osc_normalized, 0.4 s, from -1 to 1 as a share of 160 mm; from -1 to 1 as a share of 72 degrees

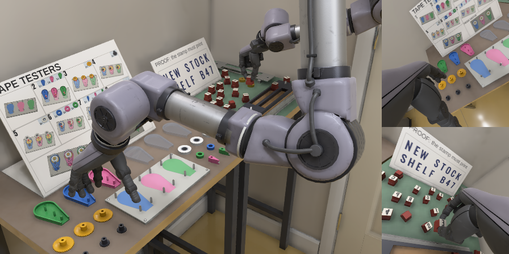R 286 -437 97, -6 1 -100, 84 -54 -6, 2, tips 14 34 124, 22 60 125, 5 43 64, -12 42 57, -27 39 52. L 339 334 167, -19 1 -98, -96 21 19, 96, tips 15 12 123, 26 -105 124, 5 -106 125, -16 -106 122, -40 -102 103. Base. Camera -74 888 708, 35 -79 -51, -92 -39 -2

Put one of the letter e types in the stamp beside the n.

[-0.367, -0.236, -0.065, 0.012, 0.032, -0.003, 1.00, 0.000, 0.000, 0.000, 0.000, 0.000, 0.000, 0.000, 0.006, -0.003, -0.001, 0.006, -0.005, 0.000, 0.000, 0.000, 0.000, 0.000, 0.000, 0.000, 0.000, 0.000, -1.00, 0.000, 0.000, 0.000, 0.000, 0.000, 0.000, 0.000, 0.000, 0.000, 0.000, 0.000, 0.000, 0.000, 0.000, 0.000, 0.000, 0.000, 0.000]
